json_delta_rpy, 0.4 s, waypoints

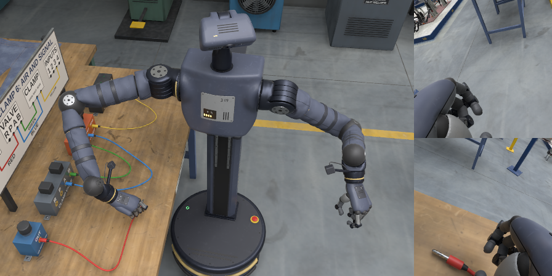R 391 -267 47, -24 1 -97, 6 100 0, 14, tips 17 26 106, 17 68 108, 6 44 74, -10 40 66, -21 39 60. L 402 480 217, 14 -19 -97, -82 -57 -1, 14, tips 17 -26 106, 17 -68 108, 6 -44 74, -10 -40 66, -22 -39 59. Base. Camera 1221 187 1366, -68 -14 -72, -20 98 0

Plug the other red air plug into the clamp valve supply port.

{"right": {"position": {"x": -27.6, "y": 2.2, "z": -40.0}, "grip": 0.11, "thumb": {"thumb_x": 1.1, "thumb_y": 3.4, "thumb_z": -1.0}, "index": {"index_x": 1.2, "index_y": -3.4, "index_z": -1.1}, "middle": {"middle_x": 0.0, "middle_y": 0.4, "middle_z": -0.5}, "ring": {"ring_x": -0.1, "ring_y": -0.9, "ring_z": -1.0}, "little": {"little_x": 0.0, "little_y": 0.0, "little_z": -1.1}}, "left": {"position": {"x": -0.2, "y": 0.0, "z": 0.1}, "rotation": {"roll": -0.2, "pitch": -0.1, "yaw": 0.1}, "thumb": {"thumb_x": -0.8, "thumb_y": -0.1, "thumb_z": 0.0}, "index": {"index_x": 0.3, "index_y": -0.7, "index_z": 0.2}, "middle": {"middle_x": 0.0, "middle_y": -0.1, "middle_z": -0.3}, "ring": {"ring_x": -0.1, "ring_y": 0.0, "ring_z": 0.0}, "little": {"little_x": 0.2, "little_y": 0.0, "little_z": 0.1}}}
